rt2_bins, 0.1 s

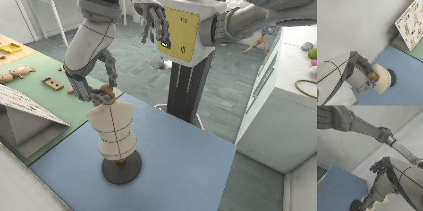R 368 71 382, 28 30 -91, 20 91 36, 101, tips 9 -7 134, 25 110 135, 7 110 135, -11 110 131. L 645 157 371, -33 5 -94, -93 14 33, 22, tips 16 -33 133, 25 -71 135, 7 -71 135, -11 -67 131. Base. Camera 811 430 602, -59 -43 -68, -62 78 5

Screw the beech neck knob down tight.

0 128 128 128 128 128 128 7 128 128 128 128 128 128 128 128 128 128 128 128 128 128 128 128 129 128 238 128 130 129 128 126 129 128 127 129 128 128 128 128 128 128
